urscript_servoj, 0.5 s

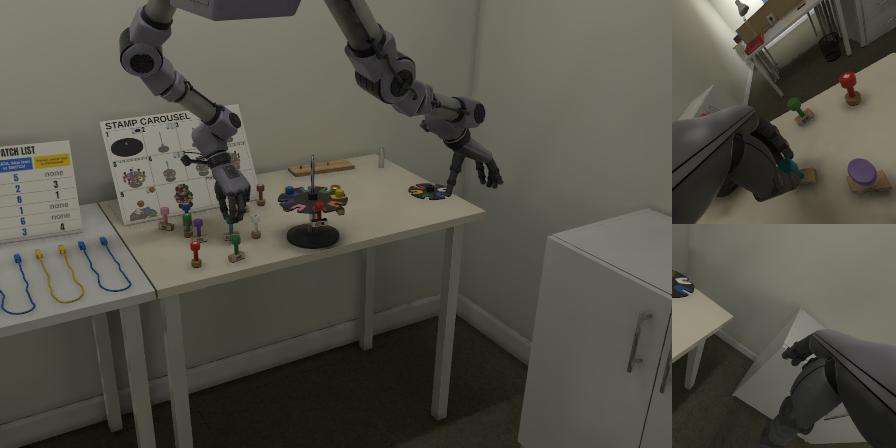R joints 33 -16 36 152 35 -158, 604 16 991, 0 0 -100, 100 0 0, 96, tips 15 -12 123, 26 105 124, 5 106 125, -16 106 122, -40 102 103. L joints -29 30 76 81 -58 -115, 109 379 868, 0 0 -100, -20 98 0, 17, tips 15 -29 125, 22 -61 125, 5 -62 126, -11 -40 60, -27 -38 54. Torso joints 769. Base. Camera -496 -1236 1608, 46 79 -41, 87 -50 1
servoj([0.5786, -0.2760, 0.6275, 2.6515, 0.6154, -2.7497]) # right
rq_move(0) # right
set_thumb([0.015, -0.012, 0.123]) # right
set_index([0.026, 0.105, 0.124]) # right
set_middle([0.005, 0.106, 0.125]) # right
set_ring([-0.016, 0.106, 0.122]) # right
set_little([-0.040, 0.102, 0.103]) # right
servoj([-0.4995, 0.5246, 1.3325, 1.4063, -1.0077, -2.0078]) # left
rq_move(210) # left
set_thumb([0.015, -0.029, 0.125]) # left
set_index([0.022, -0.061, 0.125]) # left
set_middle([0.005, -0.062, 0.126]) # left
set_ring([-0.011, -0.040, 0.060]) # left
set_little([-0.027, -0.038, 0.054]) # left
set_torso([0.769])
set_base([0.000, 0.000, 0.0000])

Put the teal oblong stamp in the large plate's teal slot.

servoj([0.5770, -0.2757, 0.6302, 2.6523, 0.6164, -2.7512]) # right
servoj([-0.4207, 0.6220, 1.3956, 1.4178, -1.1002, -1.8848]) # left
rq_move(248) # left
set_thumb([0.016, -0.036, 0.123]) # left
set_index([0.022, -0.057, 0.125]) # left
set_middle([0.005, -0.058, 0.125]) # left
set_ring([-0.012, -0.041, 0.059]) # left
set_little([-0.027, -0.039, 0.053]) # left
